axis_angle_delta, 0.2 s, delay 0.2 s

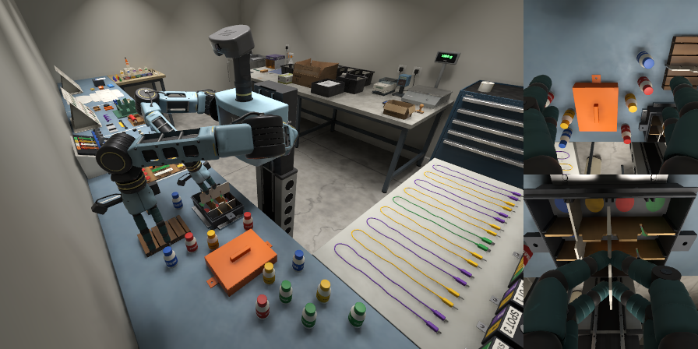R 257 -9 134, -30 0 -95, 0 -100 0, 0, tips 19 -7 129, 19 5 130, -19 6 130, -19 -7 130. L 534 246 305, 0 0 -100, 0 -100 0, 112, tips 19 66 131, 19 -66 131, -19 -66 131, -19 66 131. Base. Camera 563 776 768, -49 -65 -57, -79 62 -3

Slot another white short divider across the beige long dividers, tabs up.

right position: 0.2 0.0 -2.5; rotation: -0.79 0.60 -0.09 0.5; thumb: 0.0 2.1 -1.3; index: 0.0 -3.3 -2.5; middle: 0.0 -3.3 -2.6; ring: 0.0 3.3 -2.5
left position: 0.0 0.0 0.0; rotation: 0.27 -0.88 -0.40 0.1
base: 0.0 0.0 0.0
